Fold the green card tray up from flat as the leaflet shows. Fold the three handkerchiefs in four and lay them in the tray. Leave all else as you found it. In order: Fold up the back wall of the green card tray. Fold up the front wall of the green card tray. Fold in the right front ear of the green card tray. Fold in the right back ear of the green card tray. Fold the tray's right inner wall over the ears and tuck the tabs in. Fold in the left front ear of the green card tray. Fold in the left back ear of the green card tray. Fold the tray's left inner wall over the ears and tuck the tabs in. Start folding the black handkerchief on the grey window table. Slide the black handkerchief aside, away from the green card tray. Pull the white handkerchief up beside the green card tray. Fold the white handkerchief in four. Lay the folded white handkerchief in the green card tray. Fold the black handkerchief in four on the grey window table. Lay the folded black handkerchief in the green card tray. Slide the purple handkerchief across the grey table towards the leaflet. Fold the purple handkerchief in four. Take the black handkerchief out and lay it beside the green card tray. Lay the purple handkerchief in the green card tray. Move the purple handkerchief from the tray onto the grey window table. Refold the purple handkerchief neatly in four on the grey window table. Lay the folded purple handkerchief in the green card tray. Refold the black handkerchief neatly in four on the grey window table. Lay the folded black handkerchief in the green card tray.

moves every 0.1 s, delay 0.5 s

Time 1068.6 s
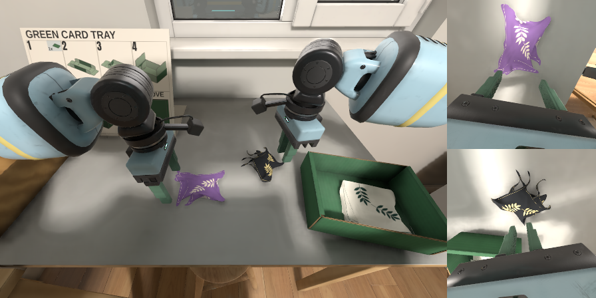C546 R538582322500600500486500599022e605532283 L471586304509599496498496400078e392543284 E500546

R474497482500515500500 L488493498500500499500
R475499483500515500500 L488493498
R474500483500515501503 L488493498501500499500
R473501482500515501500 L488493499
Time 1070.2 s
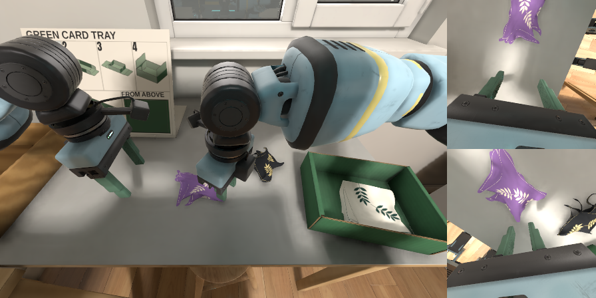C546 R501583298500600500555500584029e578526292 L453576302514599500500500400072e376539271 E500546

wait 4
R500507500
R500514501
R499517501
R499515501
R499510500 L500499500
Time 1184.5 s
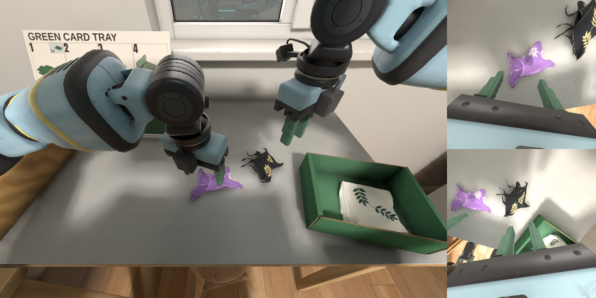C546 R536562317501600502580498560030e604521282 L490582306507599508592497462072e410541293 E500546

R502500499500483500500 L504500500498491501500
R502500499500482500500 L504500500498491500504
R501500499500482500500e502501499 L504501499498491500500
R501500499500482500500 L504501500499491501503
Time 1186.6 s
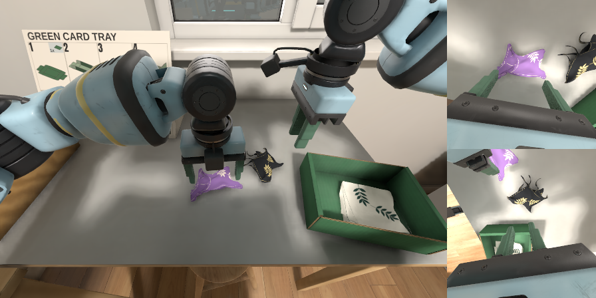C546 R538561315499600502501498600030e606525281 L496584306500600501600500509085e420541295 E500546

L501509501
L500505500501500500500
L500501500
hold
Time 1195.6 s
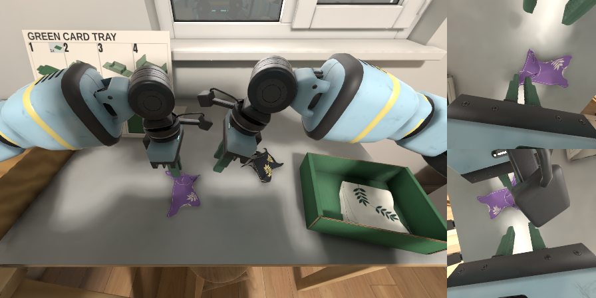C546 R495581315458591501501499600030e591543291 L471590316500600499500499400012e399543288 E500546

R489509499500500507500 L500505500
R491509500500500506500 L500505500
R493507500500500504500 L500504500
R496504500
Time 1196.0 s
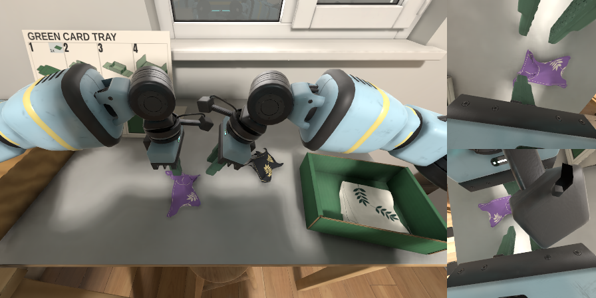C546 R491583315449586502501499600027e591548290 L471591315500600499500499400000e399544288 E500546

R499501500500500501500
hold
hold
hold
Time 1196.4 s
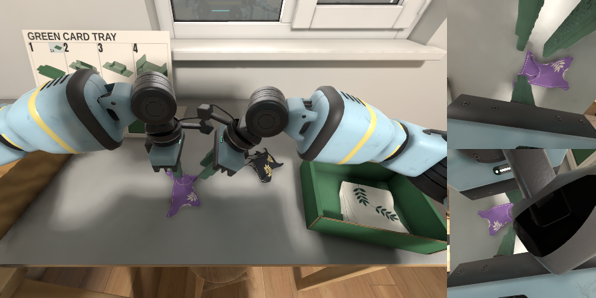C546 R486587315441580502502499600027e591554290 L471593315500600499500499400000e399545288 E500546

L500503500
L500506500
L500508500
L500511500
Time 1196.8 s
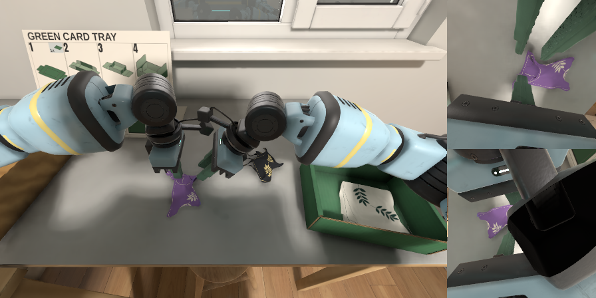C546 R485588315439579502502499600027e591555289 L471594315500600499500499400000e399545288 E500546

L500514500
L500516500
L500518500
L500519500
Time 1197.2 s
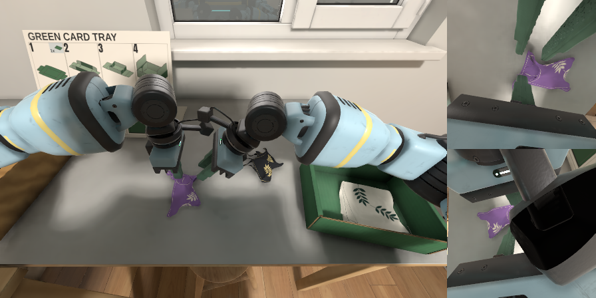C546 R485588315439579502502499600027e591555290 L471594315500600500500500400000e399545288 E500546

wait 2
L500520500
hold
Re500494501
Re501484502
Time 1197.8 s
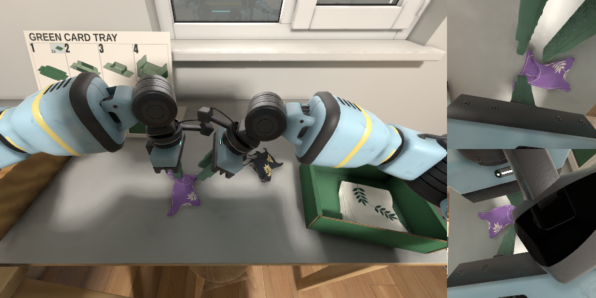C545 R485588315439579502502499600027e591555290 L471594316500600500500500400000e399546288 E500546

Re502477502
Re503474501
Re501473501
Re498473501
hold
Re499492500
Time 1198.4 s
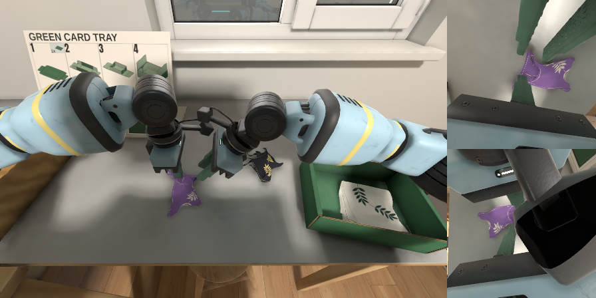C545 R485588315439579502502499600027e592552290 L471594316500600500500500400000e399546289 E500546

hold
hold
hold
R498502502
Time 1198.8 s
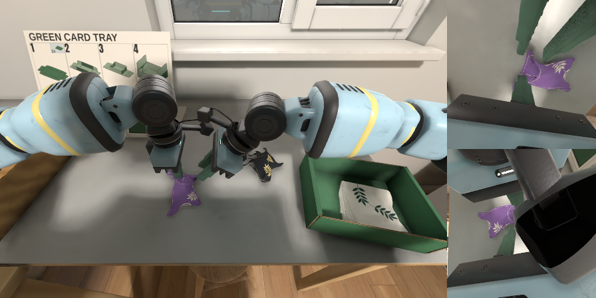C545 R485588315439579502502499600027e592541291 L471594316500600500500500400000e399546289 E500546

R496502502
R494503502
R493504502
R493505502
R493506502
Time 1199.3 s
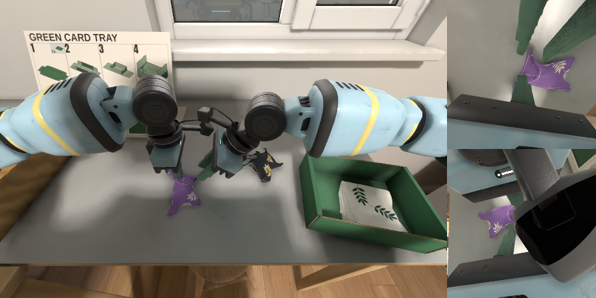C545 R485588315439579502502499600027e592539291 L471594316500600500500500400000e399546289 E500546

R495506501
R498505501
R500504502
hold
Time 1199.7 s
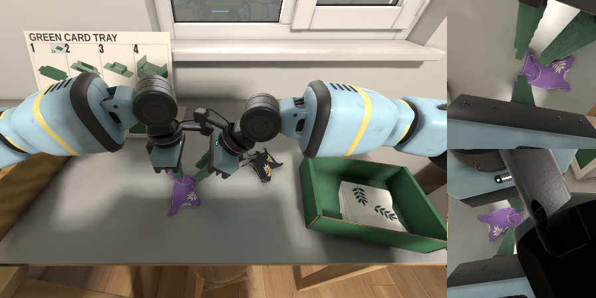C545 R483589315439579502502499600027e590540292 L471594316500600500500500400000e399546289 E500546

hold
hold
hold
hold
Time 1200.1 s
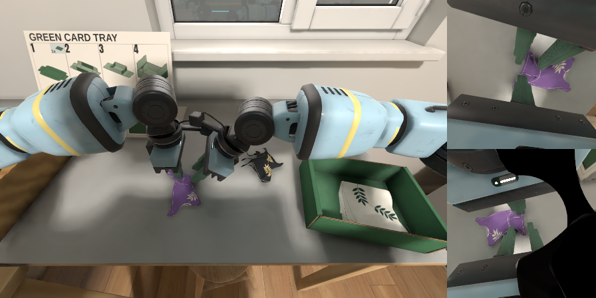C545 R481591315439579502502499600027e588541292 L471594316500600500500500400000e399546289 E500546

R500502504
hold
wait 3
R500502502
R500503502
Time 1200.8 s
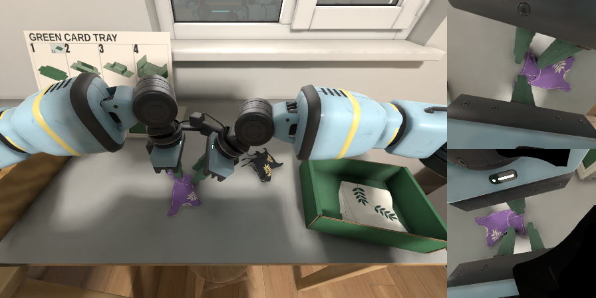C545 R481591315439579502502499600027e588541292 L471594316500600500500500400000e399546289 E500546

R500504502
hold
R500503502
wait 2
R500503502500500500493
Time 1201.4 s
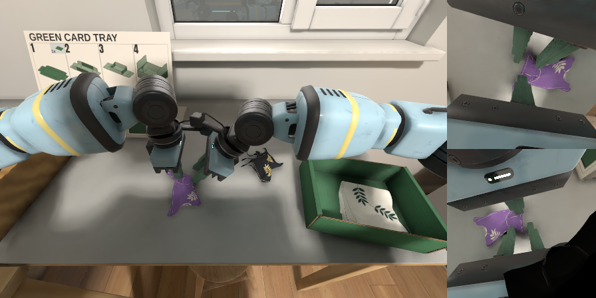C545 R481592316439579502502499600027e588541292 L471594316500600500500500400000e399546289 E500546

hold
hold
hold
R500503503500500499493
hold
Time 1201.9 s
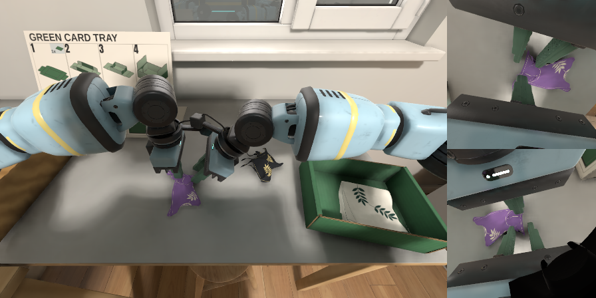C545 R481592316439579502502499600027e588542292 L471594316500600500500500400000e399546289 E500546

R500503503500500500497
hold
hold
hold
R500503503500501500497
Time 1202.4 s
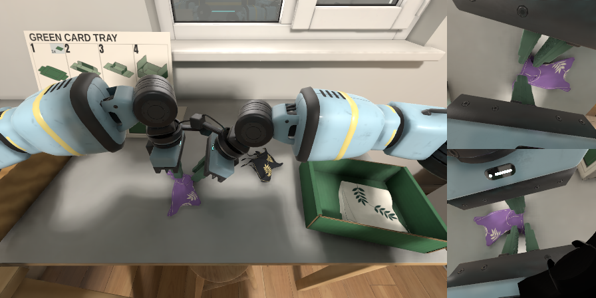C545 R481592315439579502501499600014e588542292 L471594316500600500500500400000e399546289 E500546

R500503503500501500497
hold
hold
R500503503500500499495
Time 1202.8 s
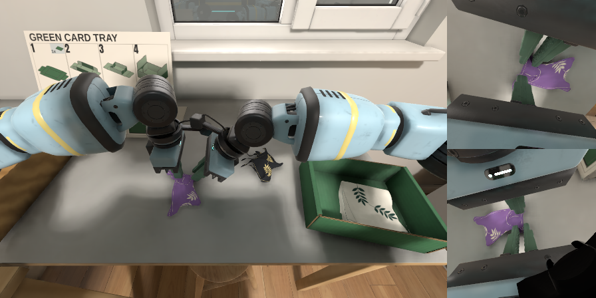C545 R481592315439579502501499600011e588542292 L471594316500600500500500400000e399546289 E500546

hold
hold
R500503503500500500500
hold
hold
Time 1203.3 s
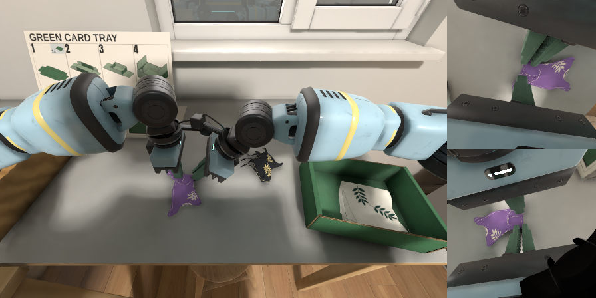C545 R481592315439579502502499600006e588542292 L471594316500600500500500400000e399546289 E500546

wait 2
R501503503
R502502503500500499500
R504502503500500498500
R506501503500500497500
R508501503499500497500
R508500503499500497500
R509500504500500497500
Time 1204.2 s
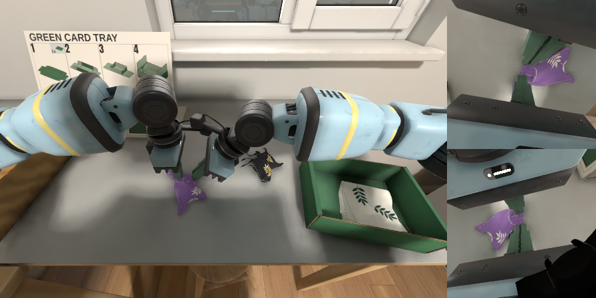C545 R481592315439579502502499600002e588542292 L471594316500600500500500400000e399546289 E500546

R509501504500500496500
R509502503500500496500
R508501503500500497500
hold
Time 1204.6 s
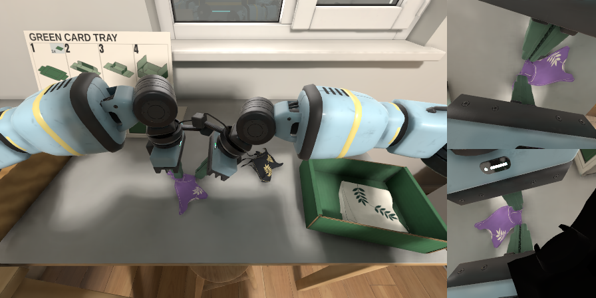C545 R483592316441581502502499600002e589541292 L471594316500600500500500400000e399546289 E500546

R504501503
hold
hold
R504501503500501498500
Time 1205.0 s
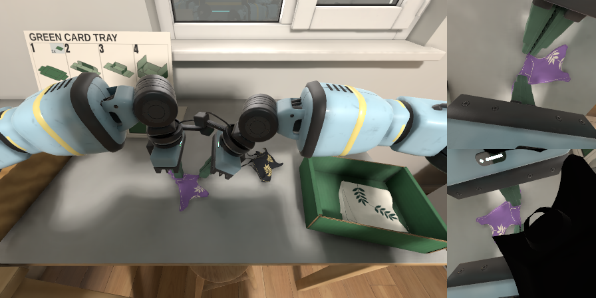C545 R486592316445583502501498600002e589540292 L471594316500600500500500400000e399546289 E500546

R506501503
R507501502499500497500
R508501503499500496500
R508501503500500496500
R509502503500500496500
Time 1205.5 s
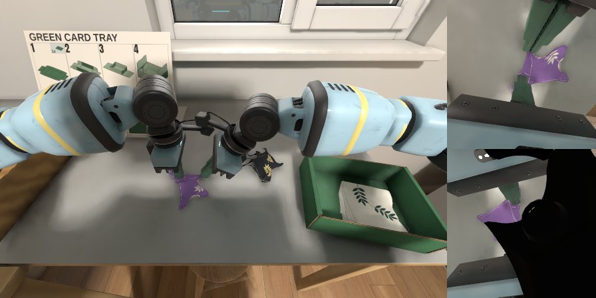C545 R487592316445584502501498600002e590539292 L471594316500600500500500400000e399546289 E500546

R510502503
R509501503500501497500
R507501502500501497500
R506501503500500497500
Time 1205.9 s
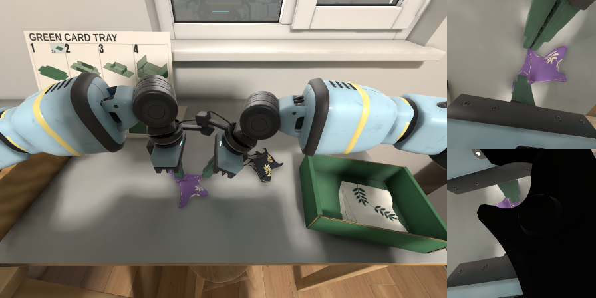C545 R488592316448585502501499600002e590539292 L472594316501600500500500400000e399546289 E500546

R506501503
hold
hold
hold
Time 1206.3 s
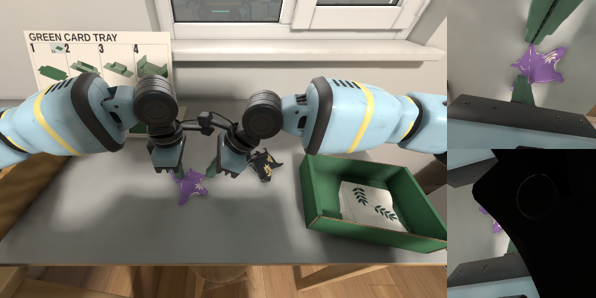C545 R490592316450586502501499600002e591538291 L472594316501600500500500400000e399546289 E500546

R502501503
R501501503
R500501503
R499501502
R499501502
R499501502
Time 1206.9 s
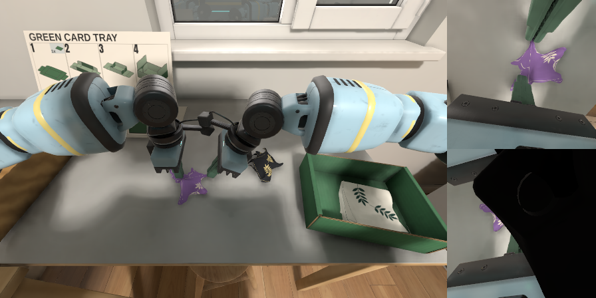C545 R491592316451587502501498600002e591537291 L472594316500600500500500400000e399546289 E500546

R499501502
hold
hold
L498517499
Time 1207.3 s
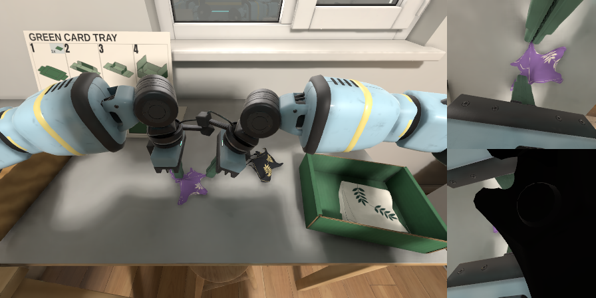C545 R490592316451587502501498600002e590537292 L472594316500600500500500400000e399546289 E500546

L498514499
L498511499
L498507499
L498502499
L500497500500500499500
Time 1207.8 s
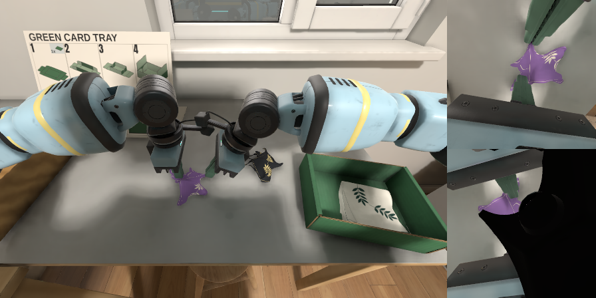C545 R490592316452588502501498600002e589537292 L471594316500600500500500400000e399546289 E500546

L505495504500500494500
L510495507501500489500
L513498508500500487500
L515500508500500487500
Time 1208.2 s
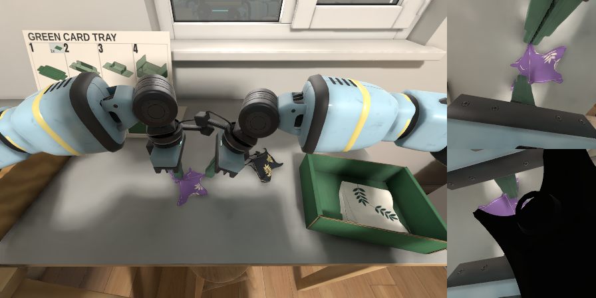C546 R490592316452588502501498600002e589537291 L471594316500600499500499400000e399546288 E500546

L513503506500500489500
L509505504501500492500
L505504502
L502502500500500498500
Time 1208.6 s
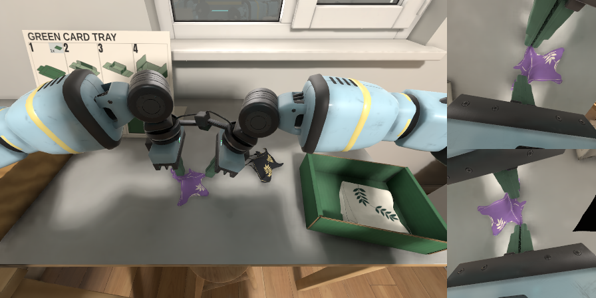C546 R490592316452588502501498600002e589537291 L473592317508600500500500400000e398547287 E500546

hold
hold
hold
hold
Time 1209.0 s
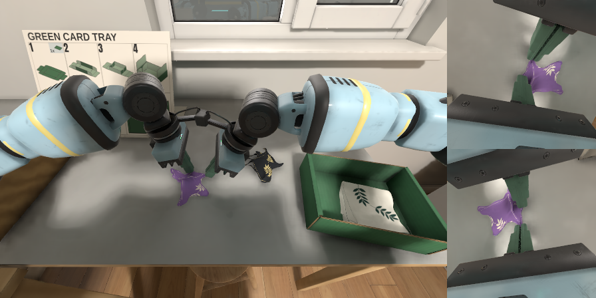C546 R490592316452588502501498600002e589537291 L479593319524597499500499400000e396551286 E500546

hold
hold
L500501500
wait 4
L501499500
L502498500
L503498499
L503500499
L502501500
L501503500
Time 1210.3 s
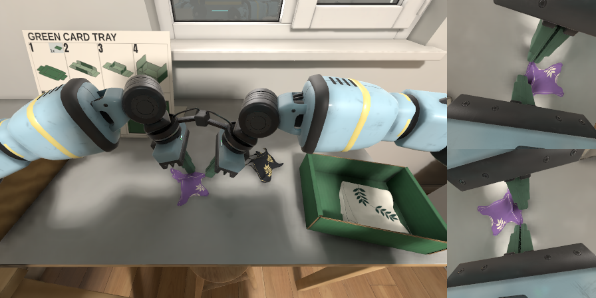C546 R490592316452588502501498600002e589537291 L479593319526597500500499400000e396551286 E500546

hold
hold
hold
hold
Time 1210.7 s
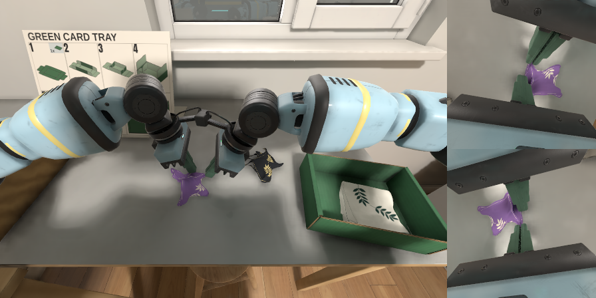C546 R490592316452588502501498600002e589537291 L480593319526597499500499400000e397551286 E500546

L500503500
L500506500
L500508500
L500510500
L500511500
hold
L499511500
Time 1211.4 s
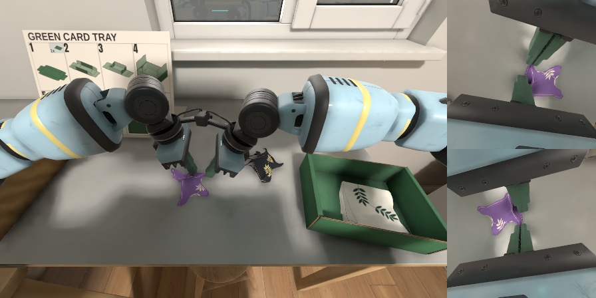C546 R490592316452588502501498600002e589537291 L481593319526597500500500400000e397552286 E500546

L497511500
L495511500
L492512499
L490512499
L490512499
L490512500
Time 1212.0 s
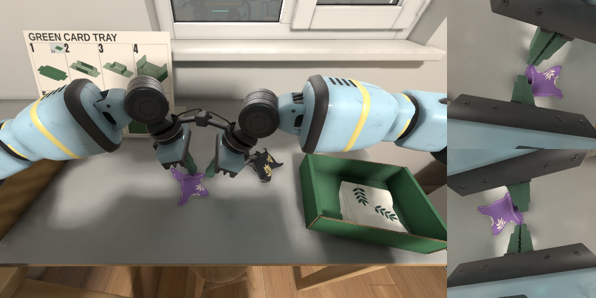C546 R490592316452588502501498600002e589537291 L480593319526596500500500400000e397552287 E500546

L489512500
L488512500
L488512499
L489512499
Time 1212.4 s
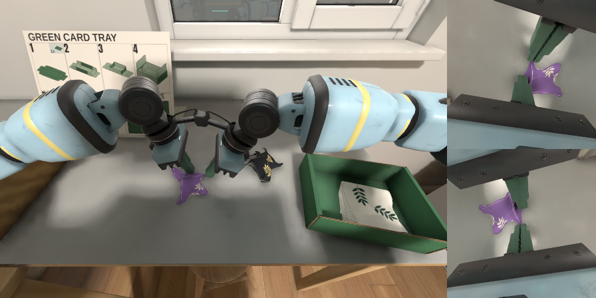C546 R490592316452588502501498600002e589537291 L479593319527596500500500400000e395552285 E500546

L490512500
L491512500
hold
hold
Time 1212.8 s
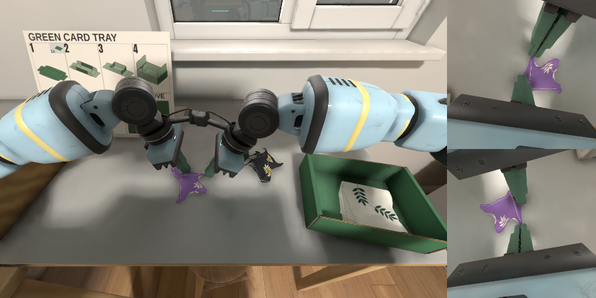C546 R489592316451587502501498600002e589537291 L476593319528596500500500400000e393552284 E500546

R501501501 L496511500
R500502501500500499510e499495500 L498510500
R500502501 L500508500
R499501500499500499503 L501506500
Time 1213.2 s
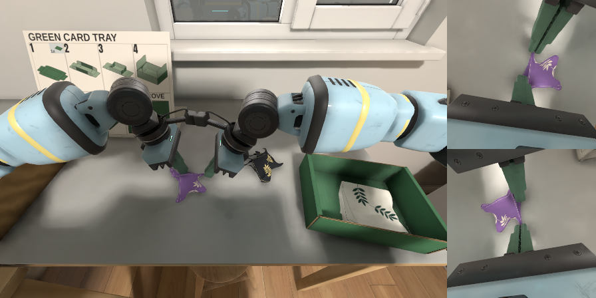C546 R489592316451587502501498600002e589537291 L474593319528596500500500400000e391553283 E500546

R498500501 L501503500
R499497501 L501499500
R501491501 L501494500
R503487500500500500504 L501489500500500500510
R501490498500499499500 L500491498500499500509
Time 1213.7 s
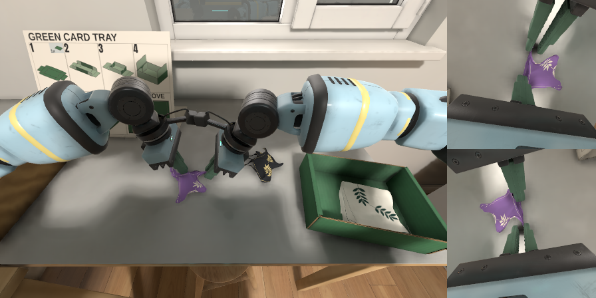C546 R489592316452587502501498600012e589536291 L474593319527596500500500400000e392552284 E500546

R497496496500497498506 L499496495500497499522
R494499495500495497500 L498499491500496498500
R493499494501494497505 L498499489500495497528
R493499493501493496500 L499499488500494497500
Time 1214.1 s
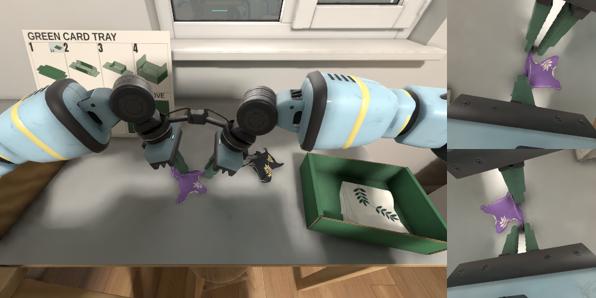C546 R489590316452588501501499600014e588535291 L475592318526597499500499400000e393551284 E500546

R493499493500493496505 L499499488500494497517
R493498493500493496500 L498499488501494497500
R493499493500493496503 L498499489501495497509
R494499494500494497500 L499499490500496498500
